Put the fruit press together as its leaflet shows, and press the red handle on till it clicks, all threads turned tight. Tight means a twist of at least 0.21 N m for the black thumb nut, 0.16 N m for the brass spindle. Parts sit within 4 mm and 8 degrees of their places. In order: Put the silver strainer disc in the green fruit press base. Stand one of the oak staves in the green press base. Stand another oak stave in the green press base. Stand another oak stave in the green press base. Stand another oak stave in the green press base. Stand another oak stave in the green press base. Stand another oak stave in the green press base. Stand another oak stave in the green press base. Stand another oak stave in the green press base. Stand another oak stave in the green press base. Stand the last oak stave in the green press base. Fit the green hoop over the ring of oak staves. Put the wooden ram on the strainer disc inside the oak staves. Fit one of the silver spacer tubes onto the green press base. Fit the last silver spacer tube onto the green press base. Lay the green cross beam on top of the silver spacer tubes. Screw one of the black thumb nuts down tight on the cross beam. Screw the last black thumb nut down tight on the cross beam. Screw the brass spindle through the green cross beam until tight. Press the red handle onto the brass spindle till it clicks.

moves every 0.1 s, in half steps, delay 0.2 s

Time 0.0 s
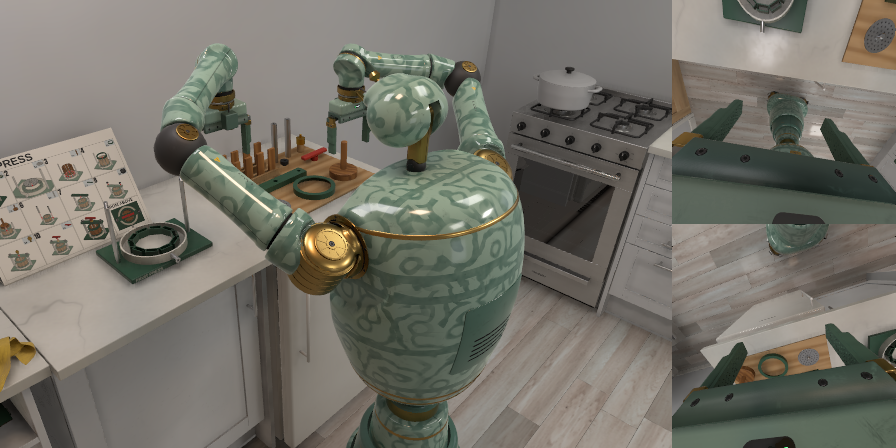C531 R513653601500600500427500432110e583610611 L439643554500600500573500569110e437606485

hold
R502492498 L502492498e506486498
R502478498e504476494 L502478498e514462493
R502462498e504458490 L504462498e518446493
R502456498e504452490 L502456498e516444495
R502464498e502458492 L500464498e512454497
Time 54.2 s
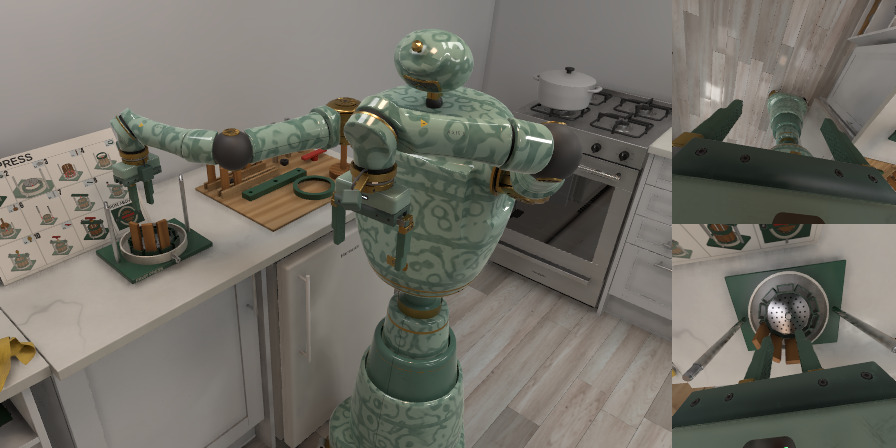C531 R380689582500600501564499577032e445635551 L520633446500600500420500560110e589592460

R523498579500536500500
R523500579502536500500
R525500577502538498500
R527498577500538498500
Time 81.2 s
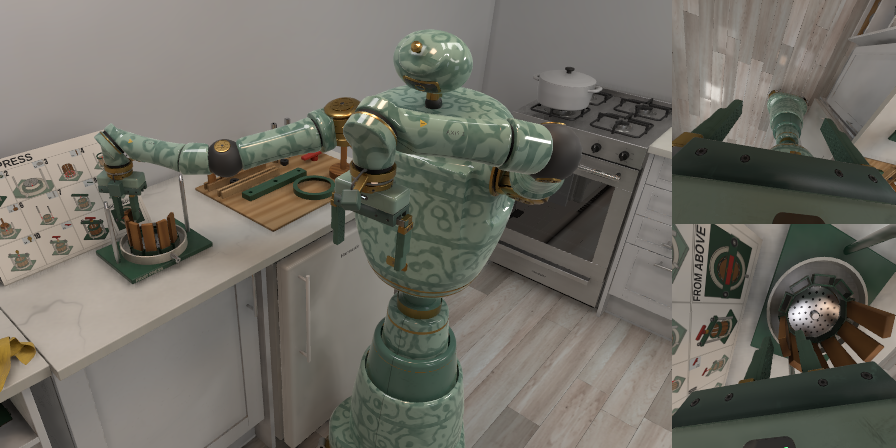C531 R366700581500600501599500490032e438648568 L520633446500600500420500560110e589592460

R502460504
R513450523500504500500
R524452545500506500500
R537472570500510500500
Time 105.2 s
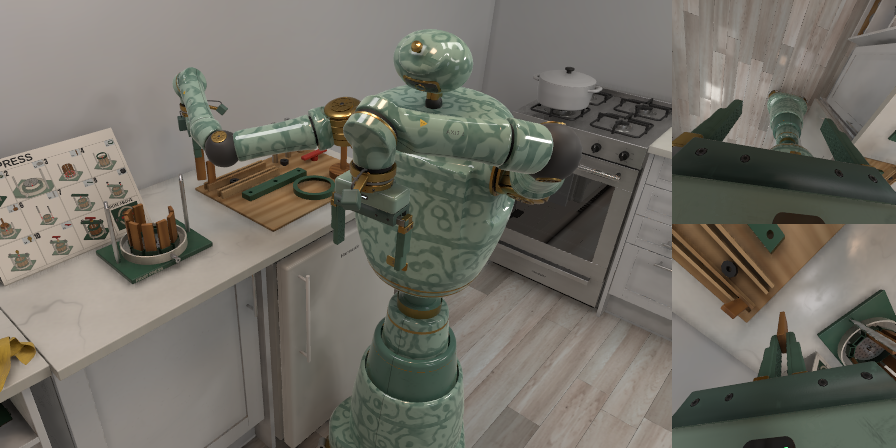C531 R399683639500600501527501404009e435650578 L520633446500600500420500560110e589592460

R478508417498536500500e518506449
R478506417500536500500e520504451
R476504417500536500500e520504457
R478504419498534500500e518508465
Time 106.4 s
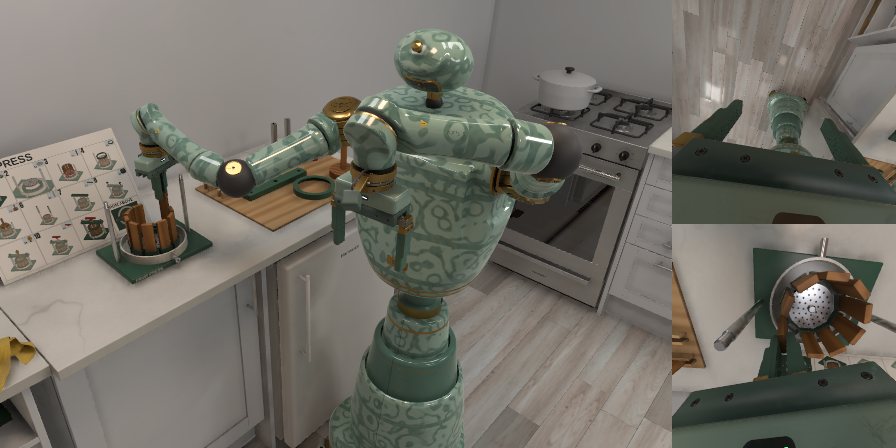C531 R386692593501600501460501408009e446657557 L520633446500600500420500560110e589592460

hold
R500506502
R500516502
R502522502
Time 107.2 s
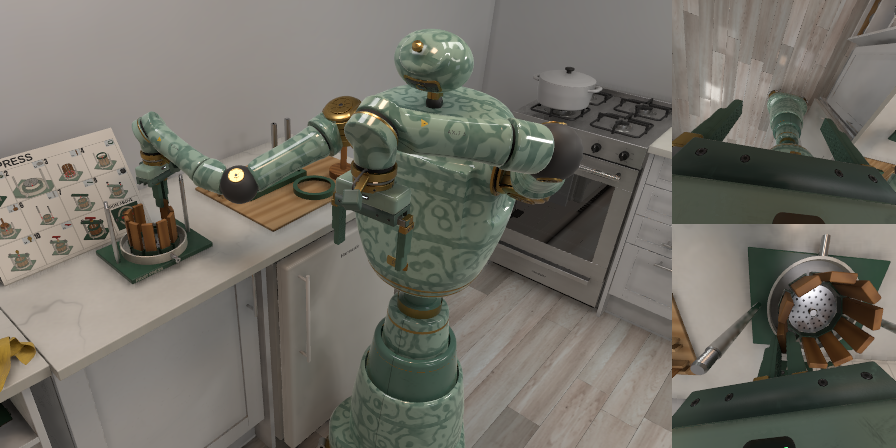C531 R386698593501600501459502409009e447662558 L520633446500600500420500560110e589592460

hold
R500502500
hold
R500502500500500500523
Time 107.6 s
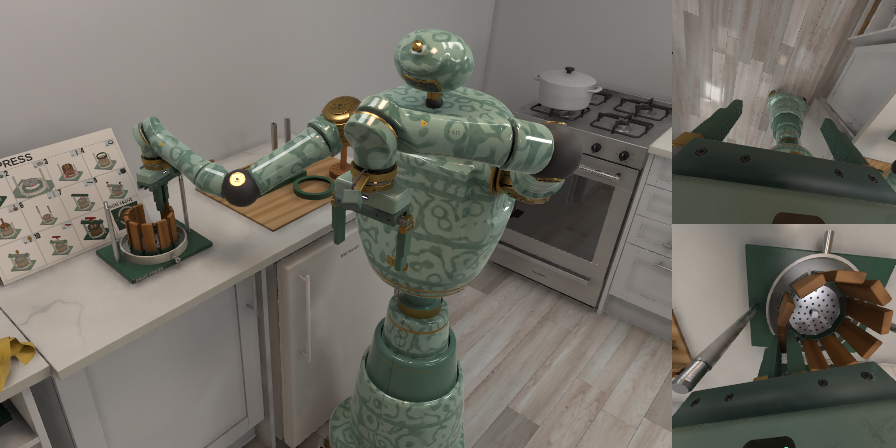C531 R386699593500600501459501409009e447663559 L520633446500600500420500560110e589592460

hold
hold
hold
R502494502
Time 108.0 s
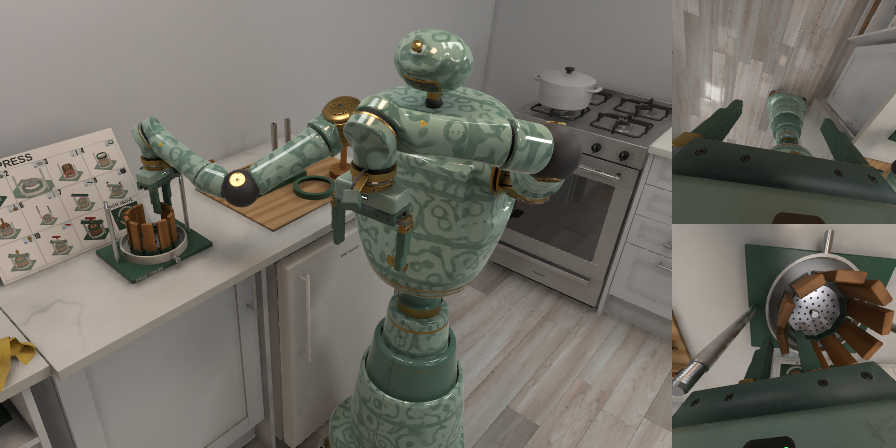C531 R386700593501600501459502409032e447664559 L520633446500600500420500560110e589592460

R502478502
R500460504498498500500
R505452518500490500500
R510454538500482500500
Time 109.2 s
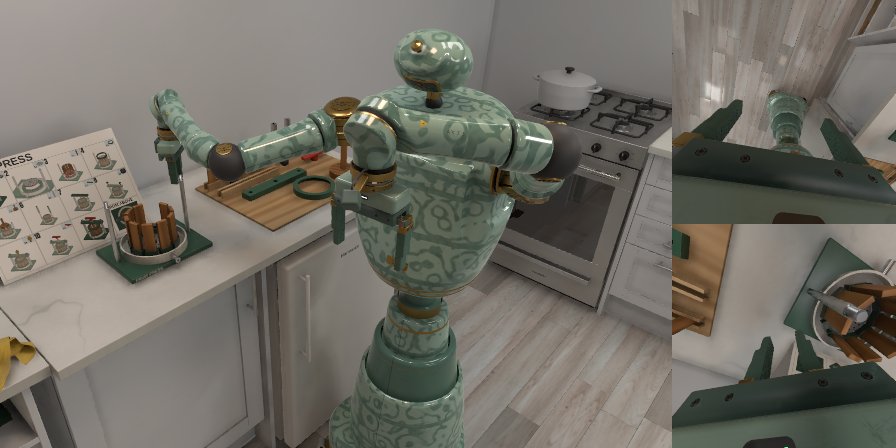C531 R393689622500600500508500400032e438647567 L520633446500600500420500560110e589592460

R517500579500464500500
R517498579502462500500
R517498579502462500500
R515498579502464500500
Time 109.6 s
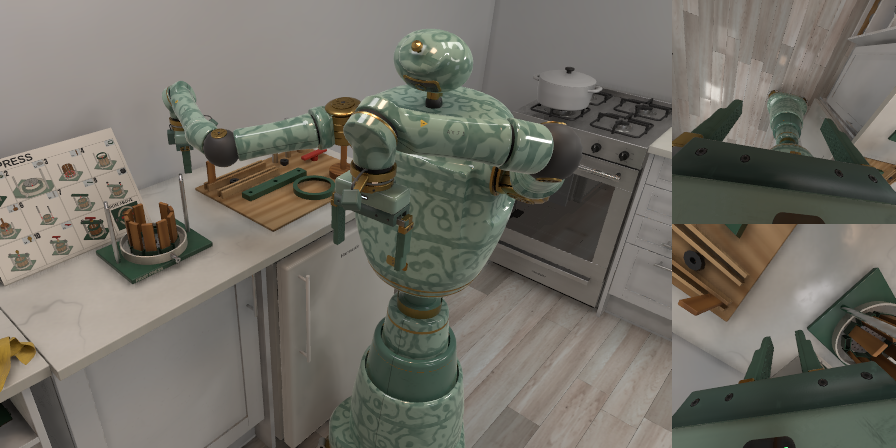C531 R396689638501600500532500405032e434642579 L520633446500600500420500560110e589592460

R517500579500464500500
R517500579500462500500
R517502577502464502500
R515506571502466502500
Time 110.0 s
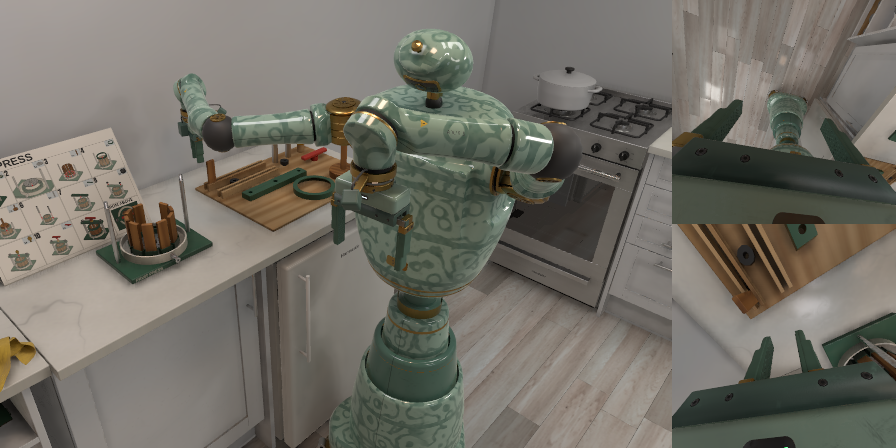C531 R400689655501600500558499419032e431638593 L520633446500600500420500560110e589592460

R510518552500476500500
R507528530500486500500
R503520512
hold
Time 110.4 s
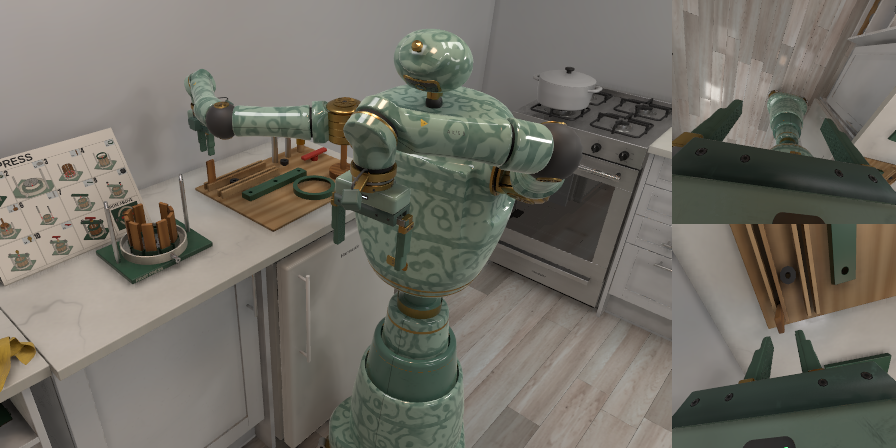C531 R403692669501600500575499434032e432638603 L520633446500600500420500560110e589592460

hold
hold
R502516502
R502534500
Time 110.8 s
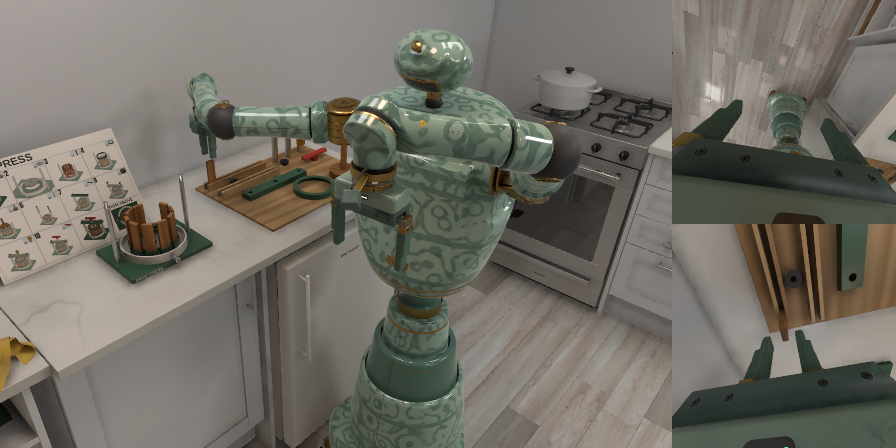C531 R403693669501600500576499435032e432638603 L520633446500600500420500560110e589592460

R502540500
R500536500
R500522500
hold
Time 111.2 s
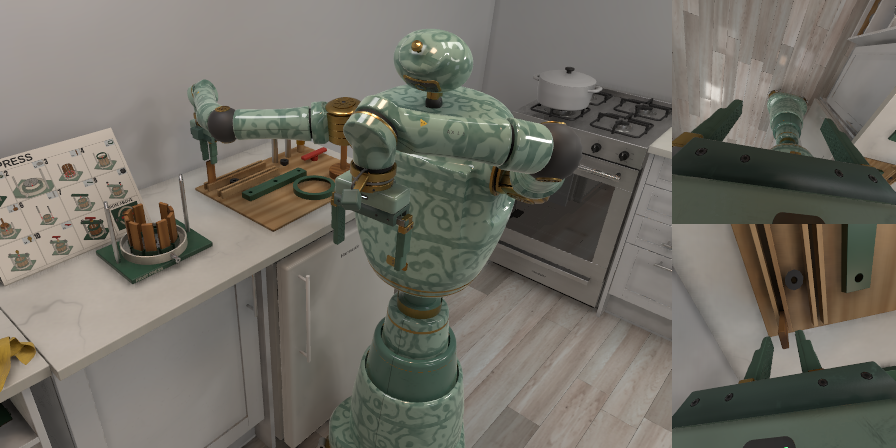C531 R403701670501600500576499435032e432642603 L520633446500600500420500560110e589592460

hold
R502498500502500502468
hold
R500498500500500500500
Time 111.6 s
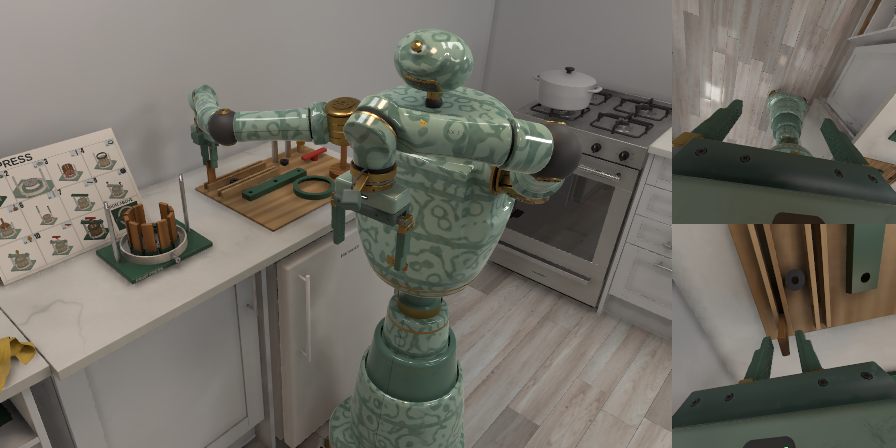C531 R403702670501600501576500435027e432643603 L520633446500600500420500560110e589592460

hold
hold
hold
R502480502
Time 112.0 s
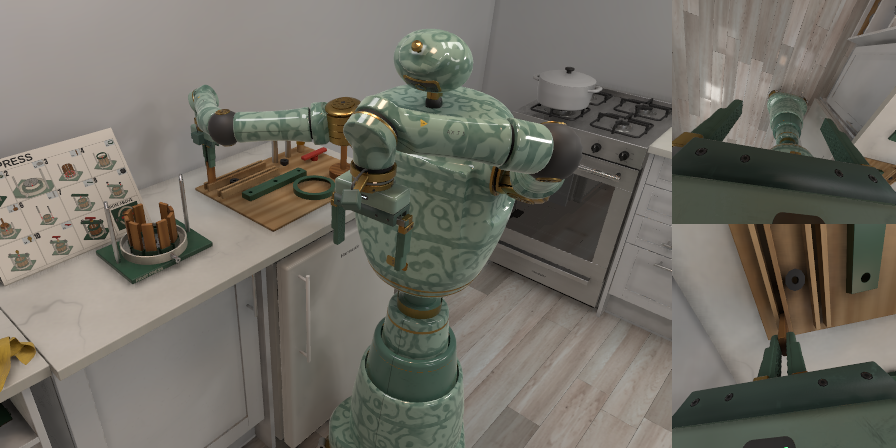C531 R403702670500600501576500435009e432643603 L520633446500600500420500560110e589592460

R500458500
R494440492500502500500
R481434483500504500500
R454456462500512500500
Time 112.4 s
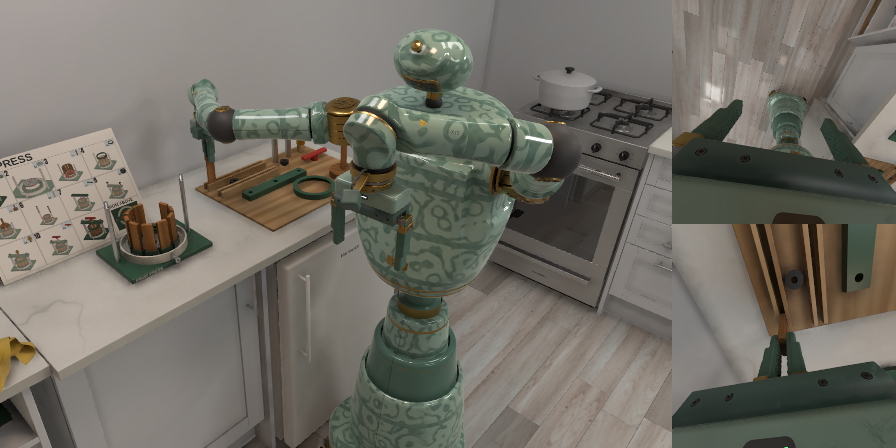C531 R402694669500600501575501434009e432639602 L520633446500600500420500560110e589592460

R431480441498518500500
R425494427498520500500
R426498421500522500500
R430498415500524502500
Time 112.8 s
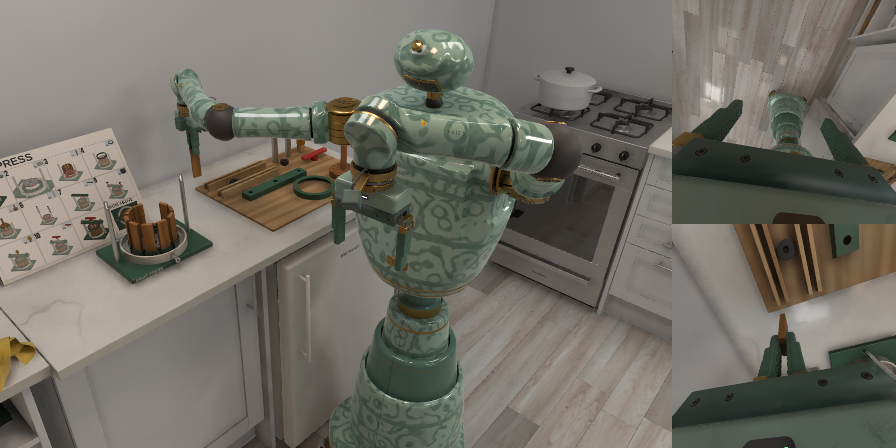C531 R389688657501600501567500426009e431638598 L520633446500600500420500560110e589592460

R438498411500524502500
R448498404498524502500
R460498402498524502500
R477498397500524500500
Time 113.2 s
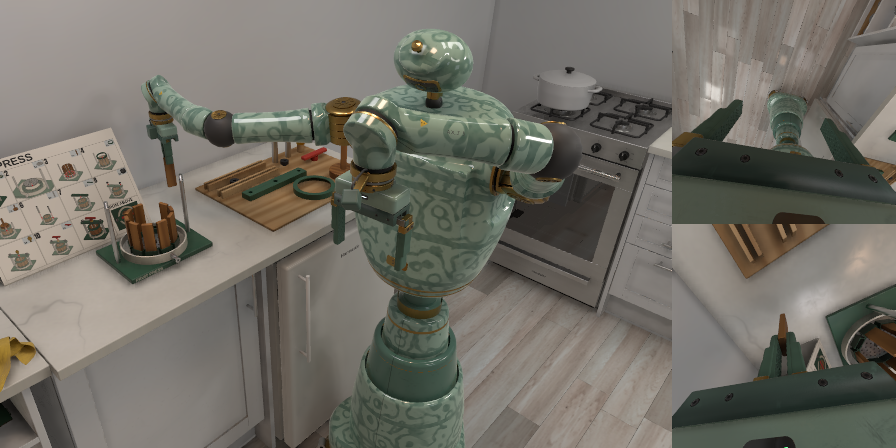C531 R375688638501600501552501415009e432640592 L520633446500600500420500560110e589592460

R493498394500524500500
R509498393498524500500
R521498395498522500500
R528502397500520498500
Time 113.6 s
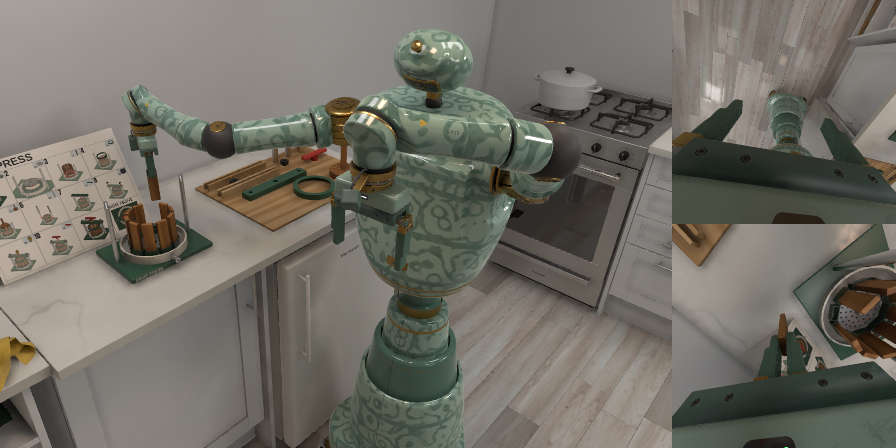C531 R373688612500600501533501406009e434643577 L520633446500600500420500560110e589592460

R526506405500518498500
R519518435500514498500
R511530468
R503522488498502500500
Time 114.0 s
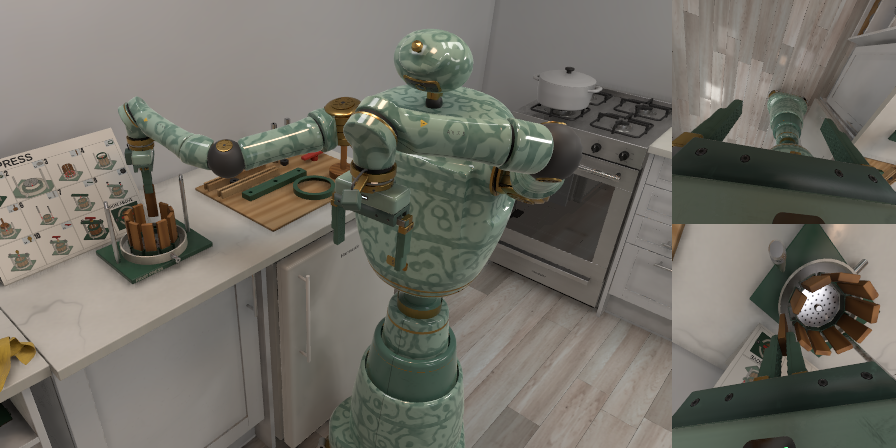C531 R378690595500600502522502402009e441647561 L520633446500600500420500560110e589592460

hold
hold
hold
R502508502
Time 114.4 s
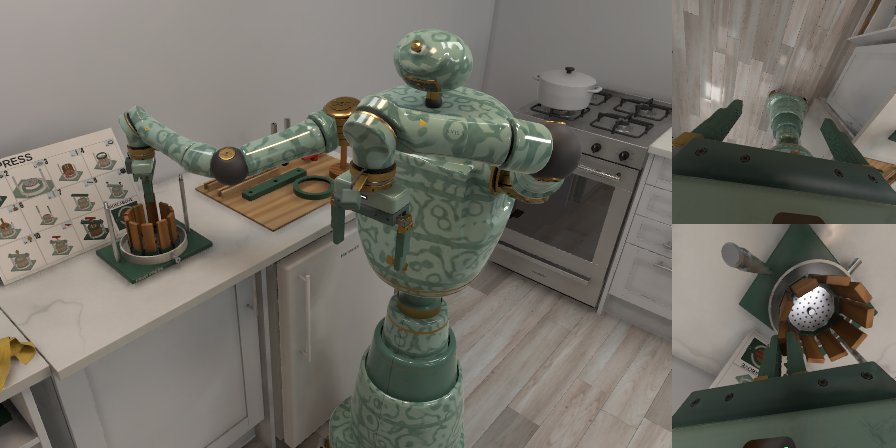C531 R378693593500600501521501402009e442650560 L520633446500600500420500560110e589592460

R502516502e502504498
R500522500
R500522500
R502522502
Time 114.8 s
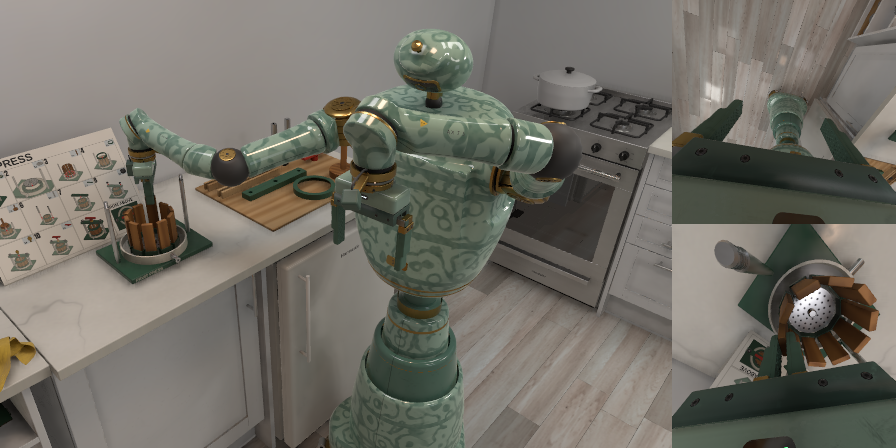C531 R378696593500600501521501402009e442651560 L520633446500600500420500560110e589592460

R502518502
R500510500
R500502500
hold
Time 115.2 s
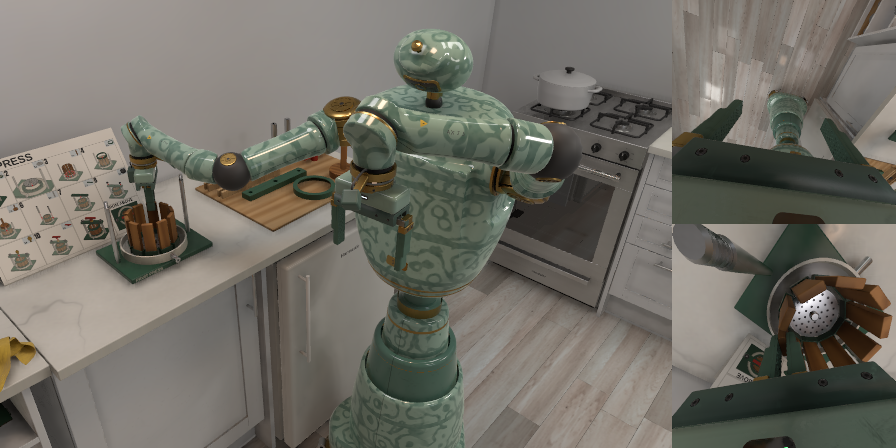C531 R378699593500600501521501402009e443653561 L520633446500600500420500560110e589592460

hold
R500502500500500500523
hold
hold
hold
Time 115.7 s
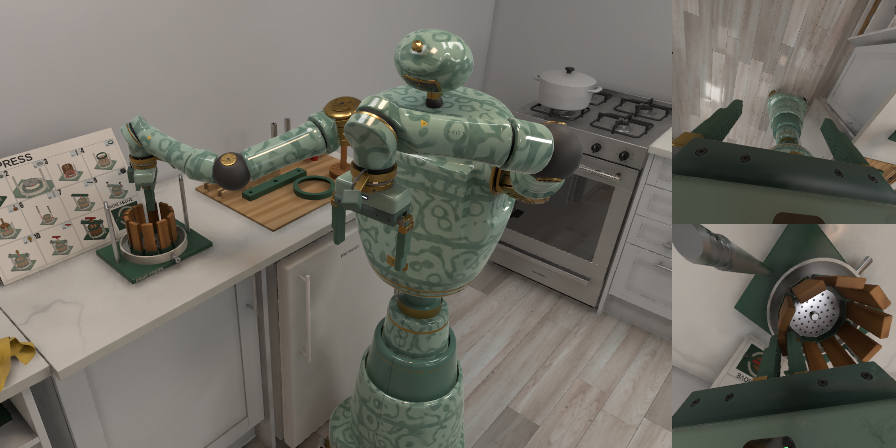C531 R378700593500600501521501402032e443654561 L520633446500600500420500560110e589592460

R502486502
R502466502
R508456510500496500500
R521454527500490500500
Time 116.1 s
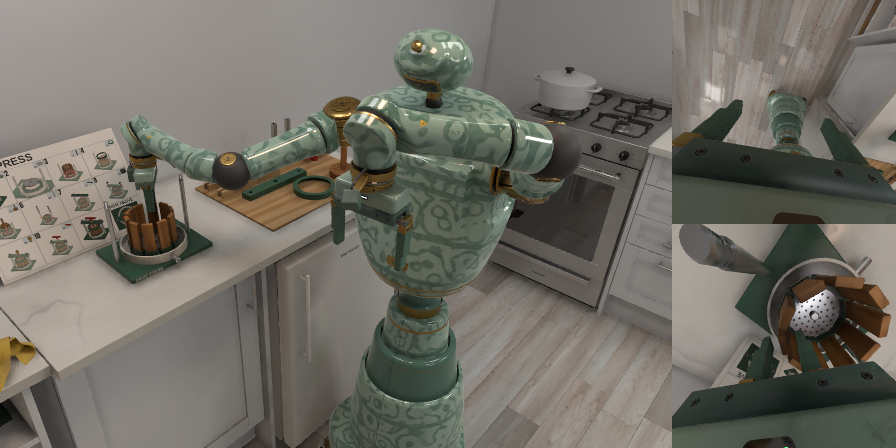C531 R378695594500600501521501402032e442651560 L520633446500600500420500560110e589592460

R536466550500482500500
R553490572500472498500
R566506585500468498500
R568510589500466500500
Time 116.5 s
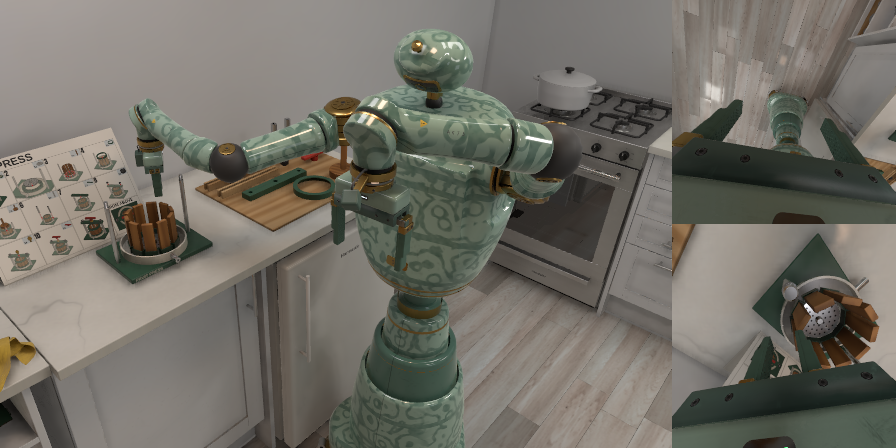C531 R388690606500600501537501407032e442646558 L520633446500600500420500560110e589592460

R570512589502466500500
R570512587502466498500
R572510585502466498500
R576510585502466498500e481474533
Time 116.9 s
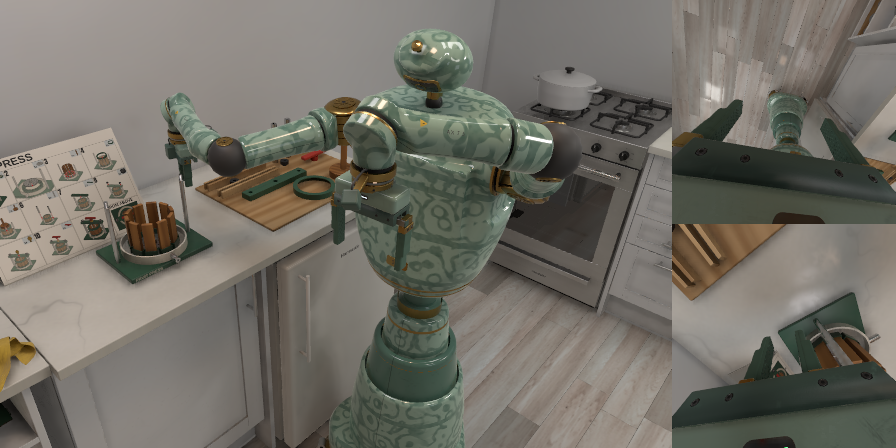C531 R401692622500600500557500418032e440643561 L520633446500600500420500560110e589592460

R578510581502464500500
R581510577502464500500
R585512574502466498500
R587512572500466498500
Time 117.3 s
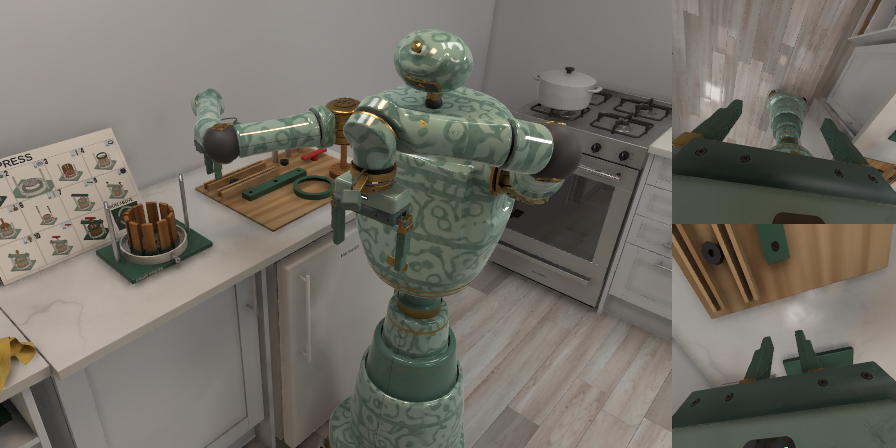C531 R420695642500600501579501439032e436637569 L520633446500600500420500560110e589592460

R589510566500464500500
R593510562502464500500
R597510556502464498500
R598510552502464498500
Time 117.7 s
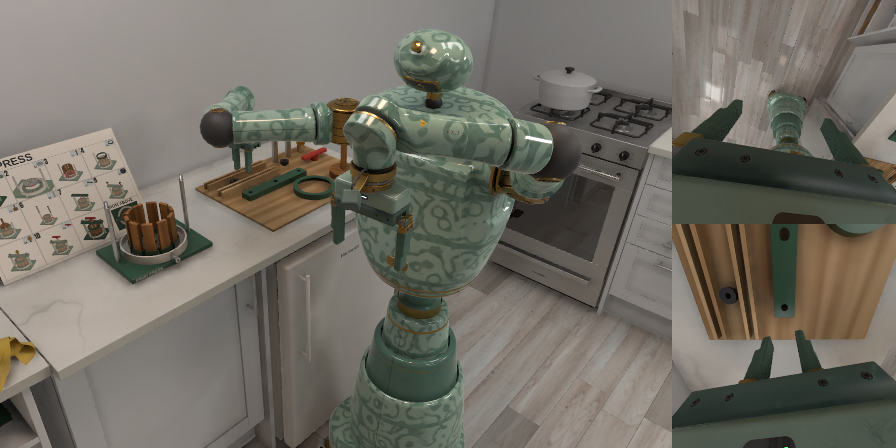C531 R438697654500600500591500459032e432632582 L520633446500600500420500560110e589592460

R600512546502466500500
R604510540502466500500
R606510535500466498500
R605510531500466498500
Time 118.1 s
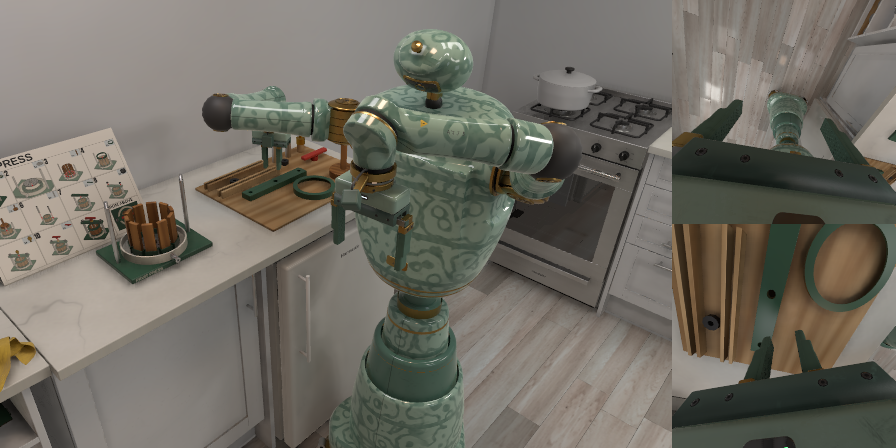C531 R463700665500600500599500489032e431628599 L520633446500600500420500560110e589592460

R605510529502466500500
R605510529502466500500
R605510529500466498500
R601514530500468498500
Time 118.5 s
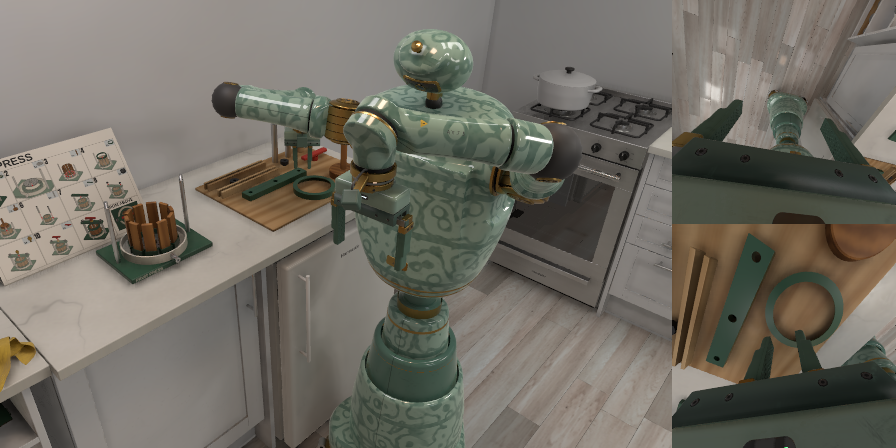C531 R483702670500600500599500512032e435628619 L520633446500600500420500560110e589592460

R583522524500474500500
R551530514500484500500
R522528505502492498500
hold
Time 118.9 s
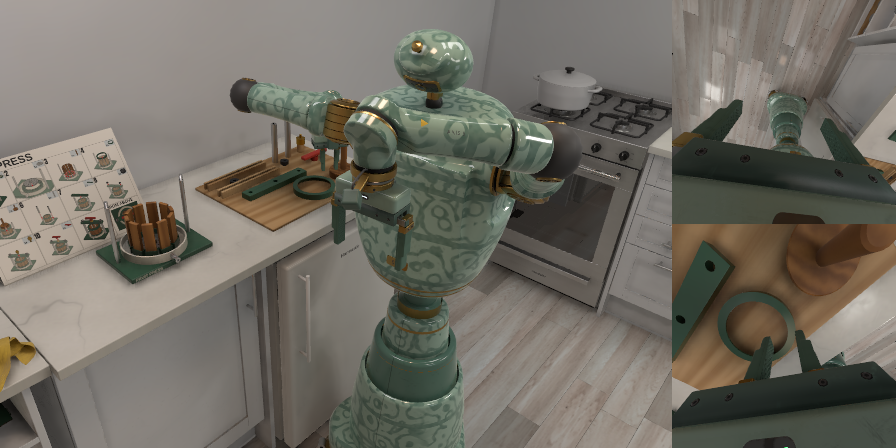C531 R501707675500600499595500530032e443632637 L520633446500600500420500560110e589592460

R500502500
hold
hold
R500518500
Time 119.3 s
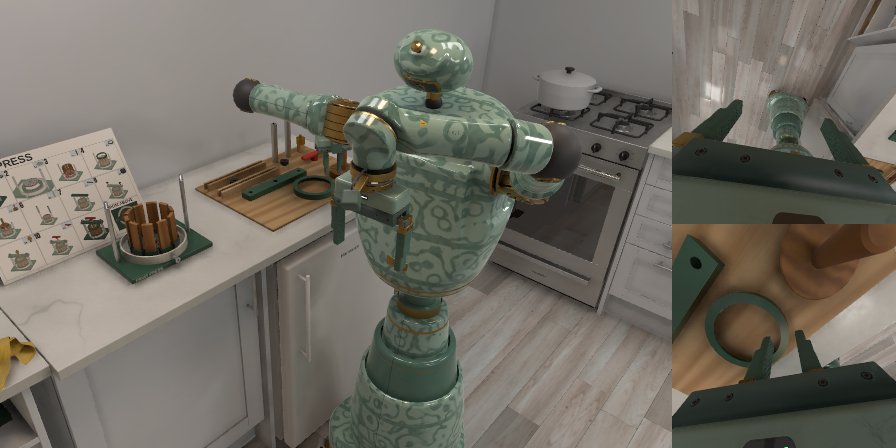C531 R502709675501600500595499531032e443632638 L520633446500600500420500560110e589592460

R500538500
R500546500
R502542500
R502524500
